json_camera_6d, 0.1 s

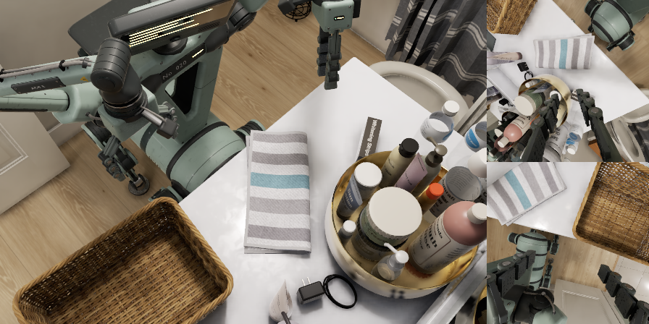R -182 -13 888, 3 52 86, -69 63 -35, 116. L 164 -174 917, 7 72 69, -16 -68 72, 37. Camera 1016, 1 -46 -89
{"right": {"position": [-0.182, -0.013, 0.888], "rotation": [0.719, 0.584, -0.378, -0.695, 0.626, -0.354], "gripper": 0.116}, "left": {"position": [0.164, -0.174, 0.917], "rotation": [-0.986, 0.155, -0.066, -0.155, -0.679, 0.718], "gripper": 0.037}}

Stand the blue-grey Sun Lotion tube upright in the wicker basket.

{"right": {"position": [-0.195, -0.026, 0.903], "rotation": [0.725, 0.568, -0.390, -0.688, 0.622, -0.373], "gripper": 0.116}, "left": {"position": [0.174, -0.147, 0.919], "rotation": [-0.897, 0.330, -0.294, -0.433, -0.522, 0.735], "gripper": 0.037}}
